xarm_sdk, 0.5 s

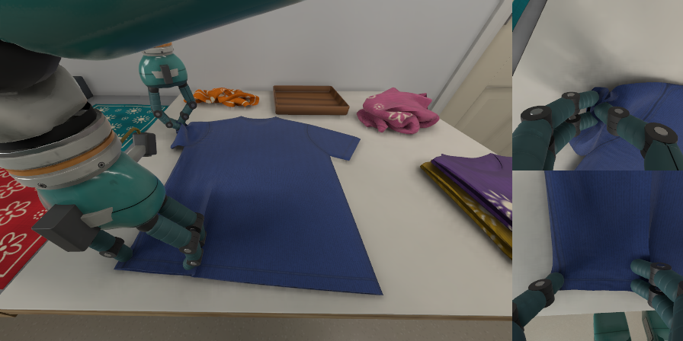R 295 125 818, -1 -3 -100, 0 -100 3, 70, tips 0 -44 145, 12 42 146, -12 43 146. L 610 191 835, 1 2 -100, 50 -87 -1, 0, tips 0 5 142, 12 -7 145, -12 -6 144. Base. Head 0 42. Camera 192 0 1049, 74 0 -67, 0 -100 0
right.set_servo_cartesian([295.3, 125.4, 817.5, 178.4, 0.3, 0.2])
right.set_gripper_position(472)
right.move_thumb(0.0, -44.4, 144.9)
right.move_index(11.5, 42.2, 146.2)
right.move_middle(-11.5, 43.1, 146.2)
left.set_servo_cartesian([610.0, 191.2, 834.9, -179.3, -0.7, 30.1])
left.set_gripper_position(0)
left.move_thumb(0.0, 5.4, 142.1)
left.move_index(11.5, -6.8, 144.9)
left.move_middle(-11.5, -5.7, 144.4)
base.move(0.0, 0.0, 0.0)
head.move(-0.1, 42.0)

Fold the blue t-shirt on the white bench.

right.set_servo_cartesian([294.8, 126.0, 814.8, 177.9, 0.3, 0.1])
right.set_gripper_position(254)
right.move_thumb(0.0, -21.5, 142.0)
right.move_index(11.5, 24.6, 145.1)
right.move_middle(-11.5, 25.8, 145.0)
left.set_servo_cartesian([610.1, 191.4, 834.8, -179.3, -0.7, 30.1])
left.move_thumb(0.0, -14.5, 130.1)
left.move_index(11.5, 11.0, 135.8)
left.move_middle(-11.5, 9.3, 136.8)
base.move(0.0, -0.2, 0.0)
head.move(-0.2, 42.0)
